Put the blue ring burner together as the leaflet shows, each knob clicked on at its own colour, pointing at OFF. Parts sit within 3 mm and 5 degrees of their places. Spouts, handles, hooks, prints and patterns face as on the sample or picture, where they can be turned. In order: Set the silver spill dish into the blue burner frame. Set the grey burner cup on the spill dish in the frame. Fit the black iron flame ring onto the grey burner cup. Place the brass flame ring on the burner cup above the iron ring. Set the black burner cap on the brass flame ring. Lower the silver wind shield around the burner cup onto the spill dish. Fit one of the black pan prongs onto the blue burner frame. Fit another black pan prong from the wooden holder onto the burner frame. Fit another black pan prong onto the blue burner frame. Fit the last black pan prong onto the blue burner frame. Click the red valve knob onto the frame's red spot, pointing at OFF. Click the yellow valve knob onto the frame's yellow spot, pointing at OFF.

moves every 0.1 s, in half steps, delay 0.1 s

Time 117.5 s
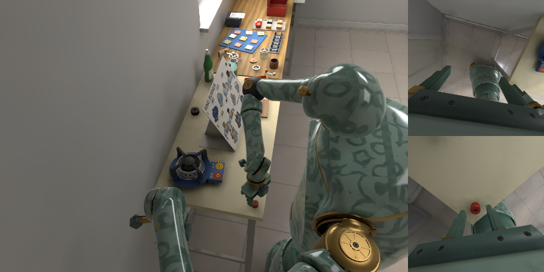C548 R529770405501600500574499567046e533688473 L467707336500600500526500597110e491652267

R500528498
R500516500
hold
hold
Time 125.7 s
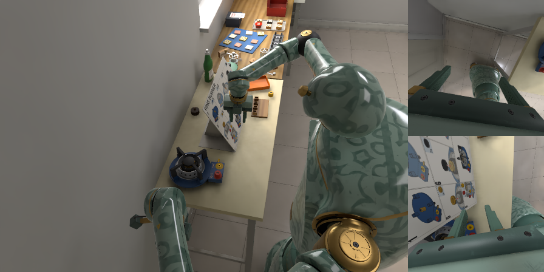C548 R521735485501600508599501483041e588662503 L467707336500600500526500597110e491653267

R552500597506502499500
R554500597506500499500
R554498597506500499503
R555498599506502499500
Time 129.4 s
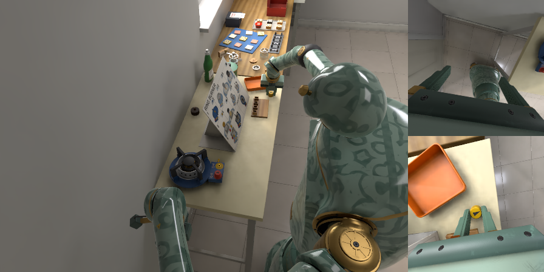C548 R568775566505597524598500479025e588676501 L467707336500600500526500597110e491653267

hold
hold
R500484500
R500466500
R502438500
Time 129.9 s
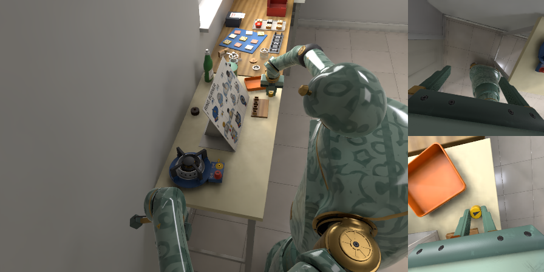C548 R567773566505597524598500479025e590673502 L467707336500600500526500597110e491653267

R502420498500504500500
R499424488500518500500
R495440479500532500500
R490456465500538500500
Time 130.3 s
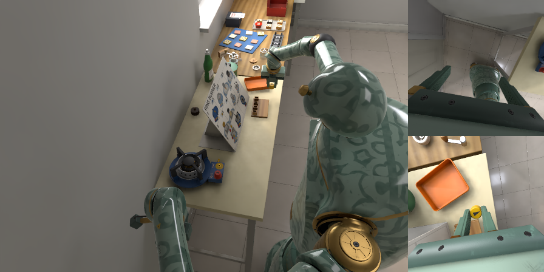C548 R567760565506597524597500474025e598666502 L467707336500600500526500597110e491653267

R488468456500540500500
R486474448500540500500
R484480444498540500500
R486486444498538500500
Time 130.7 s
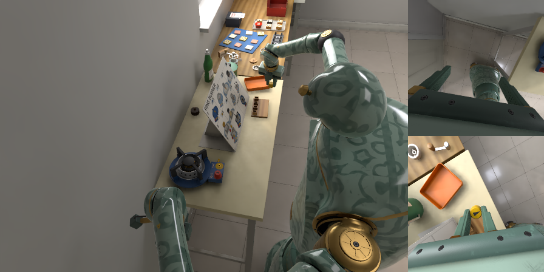C548 R565752557512597521585501448025e604663501 L467707336500600500526500597110e491653267

R486490444500538500500
R484492444500538500500
R483494442498540500500
R483496442498540500500
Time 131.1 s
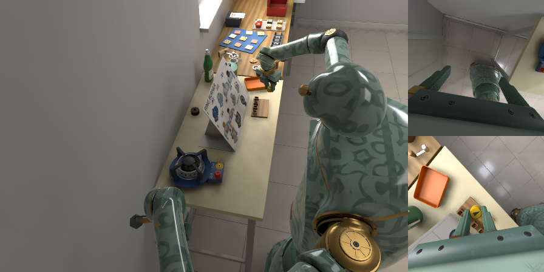C548 R561749545518597517567501426025e606662501 L467707336500600500526500597110e491653267

R483498442500538498500
R483500440500538498500
R483500440498538500500
R481498443498538500500
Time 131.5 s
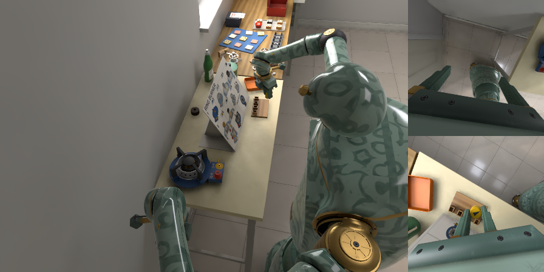C548 R557749531522597510540500408025e605662501 L467707336500600500526500597110e491653267

R481498443500540500500
R479500441500540500500
R479500443500538500500
R477498444498538500500
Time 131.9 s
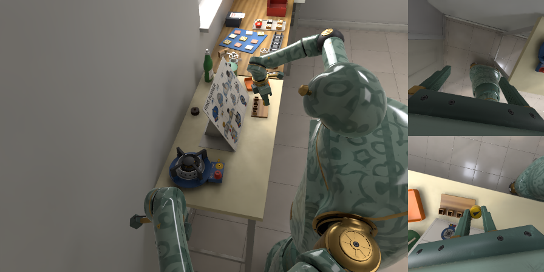C548 R552749519524597504513500401025e602662502 L467707336500600500526500597110e491653267

R475498444498538500500
R473500444500540500500
R474500446500540500500
R472500447500538500500
